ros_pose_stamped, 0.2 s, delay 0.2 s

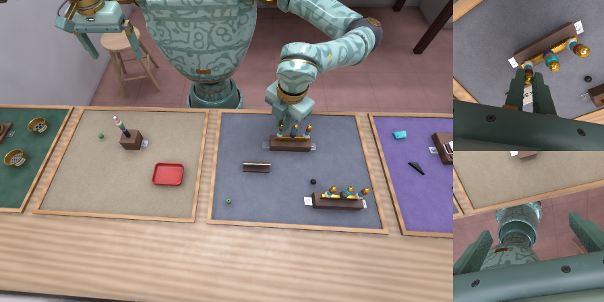R 373 -175 259, 0 0 -100, 0 -100 0, 110. L 487 275 115, 0 1 -100, 67 74 0, 13. Base. Camera 881 167 657, -49 -7 -87, -6 100 -5
right_pose: {position: {x: 0.3726, y: -0.1754, z: 0.2586}, orientation: {x: 1.000, y: 0.000, z: 0.000, w: 0.000}}
right_gripper: {position: 0.1100}
left_pose: {position: {x: 0.4874, y: 0.2747, z: 0.1153}, orientation: {x: -0.361, y: -0.933, z: -0.003, w: 0.003}}
left_gripper: {position: 0.0128}
base: {forward: 0.0000, left: 0.0000, turn_left: 0.000}

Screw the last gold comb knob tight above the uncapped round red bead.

right_pose: {position: {x: 0.3727, y: -0.1753, z: 0.2585}, orientation: {x: 1.000, y: 0.000, z: 0.000, w: 0.000}}
left_pose: {position: {x: 0.4876, y: 0.2746, z: 0.1138}, orientation: {x: -0.534, y: -0.845, z: 0.001, w: 0.002}}
left_gripper: {position: 0.0000}
base: {forward: 0.0001, left: -0.0002, turn_left: 0.000}
